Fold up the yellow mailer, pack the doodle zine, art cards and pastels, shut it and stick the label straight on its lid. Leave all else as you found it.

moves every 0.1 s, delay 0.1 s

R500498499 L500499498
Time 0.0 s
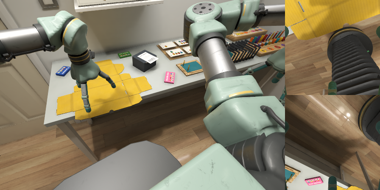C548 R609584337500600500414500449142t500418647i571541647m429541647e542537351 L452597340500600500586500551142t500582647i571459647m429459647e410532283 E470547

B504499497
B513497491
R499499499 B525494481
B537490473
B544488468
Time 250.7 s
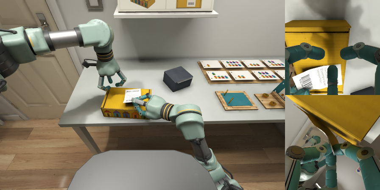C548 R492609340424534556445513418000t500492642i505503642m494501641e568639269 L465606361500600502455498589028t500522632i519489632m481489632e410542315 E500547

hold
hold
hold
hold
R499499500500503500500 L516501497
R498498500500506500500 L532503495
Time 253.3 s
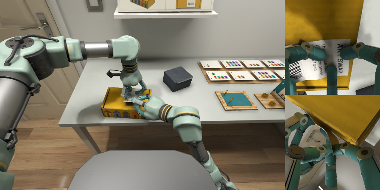C548 R492610341427534560441513421000t500492642i505503642m494500641e565640267 L488617359500600503454498589026t500522632i518491630m482489631e428548322 E500547

R500497499 Li503496505m497500503
R500496499t500521486i474485476m527488477
R500495499t500517489i478487481m523490482 Li504496505m496500503
R500494499t500512493i484491488m516493489 Li504495506
R500494498t500504498i494496497m506497497
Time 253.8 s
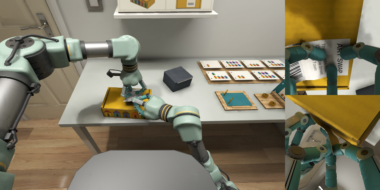C548 R492609341427534560440513421000t500492642i505503642m494500641e565640268 L488617359500600503455498589026t500522632i518491631m482489632e428548322 E500547

R500494498t500500499i500500499m500500499 Li505495506m495500503
R499494498t500499499i501501499m499501499 Li505494506
Rt500498499i501502499m498502499 Li506494506m495500503
R500496498m498501500
R500497498i497503498 Lm494501504
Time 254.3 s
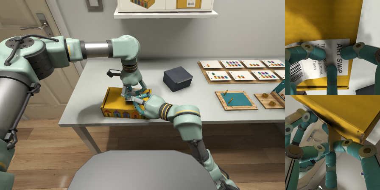C548 R492608341427534560440513421005t500489643i512503644m492502641e565639269 L488617360500600503455498589027t500522633i518490632m482489632e428548322 E500547

Li506494506
Ri494502497 Li507494506
Ri493502497
Ri493502497 Lt500501500i507493505m494500504
Ri492502496
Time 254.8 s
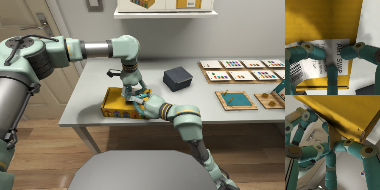C548 R492608341427534560441513421007t500489642i512505644m491502641e565639269 L488617360500600503455498589027t500522633i518490632m482489632e428548322 E500547

Li508493505m493500504
Ri492502496
Rt500497502i504501502m497503502 Lt500499500m493499504
Rt500494503i509502505m494505503
Rt500493503i511502506m494506504
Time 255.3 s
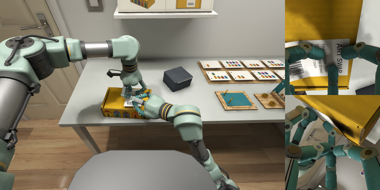C548 R492607341427533560441513421007t500487643i507507641m489503642e565639269 L488617360500600503455497589029t500523632i519488633m481490632e428548323 E500547

Rt500495502i508503504m495505503 Lm494498504
Rt500497501m497504502
Rt500498501m498502501 Li507495505
hold
Lm494497504
Ri501500500m499501500
Li507496505
R501499499 Lm495497504
R506499493
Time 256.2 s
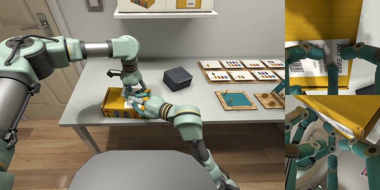C548 R492608341427534560441513421024t500480647i518510646m482510646e565639269 L488617360500600503454497589029t500522632i519488633m480490632e428548323 E500547

R512498488t500499500i501501500m499501500
R520496486e518501491
R527493488t500496500i503502500m497502500e526498494 Lt500501501i507497505m495496505
R536488494i503502500e535493501
R542484501t500496500i504502500m496502500 L499505497
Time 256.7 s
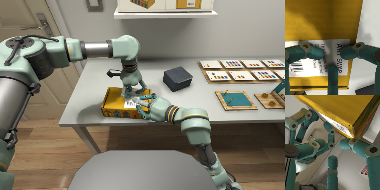C548 R498607338427533560440513421029t500477647i519511646m481511646e570639267 L488617360500600503454497589029t500522633i519488633m481490633e428548323 E500547

R544481512t500496500i504502500m496502500 L499497492m495496504
R542479522t500496500i504502500m496502500 L499489485
R538478533t500496500i504502500m496502500e536476526 L500486472i506497504m495495504
R535477540t500496500i504502500m496502500e528475530 L501487462t500500499i504498502m497497501
R532477545t500496500i504502500m496502500e521474531 L502495459i497502497m503501497
